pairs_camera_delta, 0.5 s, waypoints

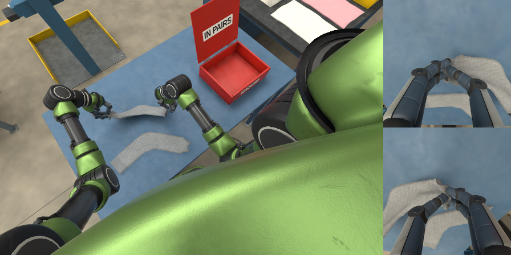R -115 -98 848, -1 34 94, 93 34 -12, 0, tips 0 -6 146, 12 6 147, -12 6 147. L -419 -67 837, -1 34 94, 81 -55 21, 0, tips 0 7 146, 12 -3 148, -12 -4 146. Base. Camera 852, 0 -35 -94

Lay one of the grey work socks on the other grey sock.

R: position x=+51 y=+113 z=-49 rotation rx=-0.1 ry=-3.2 rz=-9.4 thumb thumb_x=+0 thumb_y=+32 thumb_z=-22 index index_x=+0 index_y=-26 index_z=-15 middle middle_x=+0 middle_y=-26 middle_z=-14 | L: position x=+59 y=+164 z=-67 rotation rx=-0.5 ry=-3.6 rz=-9.3 grip=+1 thumb thumb_x=+0 thumb_y=-32 thumb_z=-22 index index_x=+0 index_y=+28 index_z=-16 middle middle_x=+0 middle_y=+24 middle_z=-15 | base forward=+0 left=+0 turn_left=+0.0
